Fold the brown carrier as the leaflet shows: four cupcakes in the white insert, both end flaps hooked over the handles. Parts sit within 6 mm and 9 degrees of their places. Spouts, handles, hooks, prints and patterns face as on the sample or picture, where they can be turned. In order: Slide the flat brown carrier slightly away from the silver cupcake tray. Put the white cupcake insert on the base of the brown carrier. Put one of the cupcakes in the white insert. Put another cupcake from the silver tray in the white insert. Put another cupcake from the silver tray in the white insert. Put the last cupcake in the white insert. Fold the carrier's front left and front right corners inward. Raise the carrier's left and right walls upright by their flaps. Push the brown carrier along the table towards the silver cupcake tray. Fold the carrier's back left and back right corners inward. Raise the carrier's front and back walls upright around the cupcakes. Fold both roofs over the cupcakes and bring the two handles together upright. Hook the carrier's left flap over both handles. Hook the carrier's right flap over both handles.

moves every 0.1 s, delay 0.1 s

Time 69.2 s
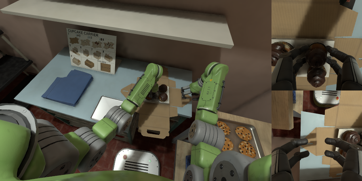C557 R585661343486599502402486511040t518472630i518528631m482528630r482472630e563611272 L522674353500600500401500513046t519532646i518469646m482469646r482531646e478621290 E508557

Lt500503500i500497500m500497500r500503500
Lt500506500i500494500m500494500r500507500
Lt500511500i500488500m500489500r500512500
Li500489500m500489500r500511500
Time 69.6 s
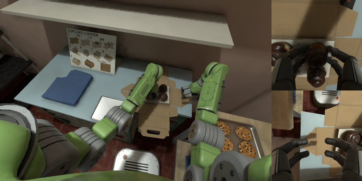C557 R585661343486599502402486511040t518472630i518528631m482528630r482472630e563611271 L522674353500600500401500513055t519537646i518465646m482465646r482535646e478621290 E508557

Li500492500
hold
hold
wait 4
L498499499
